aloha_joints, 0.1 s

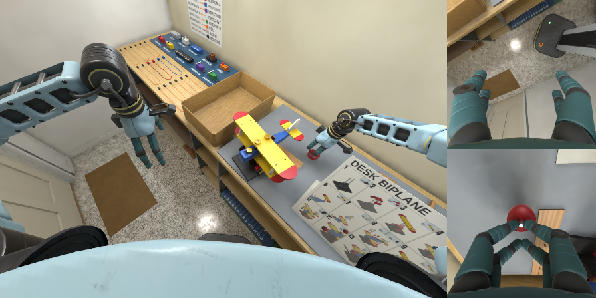R joints 87 52 -121 71 -75 51 59, 539 -370 91, 10 9 -99, -70 71 0, 5, tips 18 -11 131, 19 11 131, -19 6 130, -19 -6 130. L joints 81 68 -72 130 -86 99 -99, 366 225 315, 0 -1 -100, -95 -31 0, 109, tips 19 62 132, 19 -63 132, -19 -63 132, -19 63 132. Torso joints 855. Base. Head 5 57. Camera 124 5 692, 54 4 -84, 8 -100 0
[1.417, 1.183, -1.251, 2.277, -1.498, 1.733, -1.736, 0.98, 0.019, 0.062, 0.132, 0.019, -0.063, 0.132, -0.019, -0.063, 0.132, -0.019, 0.063, 0.132, 1.514, 0.905, -2.109, 1.231, -1.314, 0.889, 1.029, 0.05, 0.018, -0.011, 0.131, 0.019, 0.011, 0.131, -0.019, 0.006, 0.130, -0.019, -0.006, 0.130, 0.855, 0.000, 0.000, 0.000, 0.080, 0.998]

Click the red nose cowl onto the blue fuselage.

[1.394, 1.223, -1.225, 2.267, -1.453, 1.637, -1.684, 0.81, 0.019, 0.052, 0.131, 0.019, -0.053, 0.131, -0.019, -0.052, 0.131, -0.019, 0.052, 0.131, 1.615, 0.955, -2.119, 1.306, -1.291, 0.963, 1.038, 0.00, 0.018, -0.004, 0.128, 0.019, 0.001, 0.126, -0.019, -0.001, 0.126, -0.019, 0.001, 0.126, 0.856, 0.000, 0.000, 0.000, 0.079, 0.998]
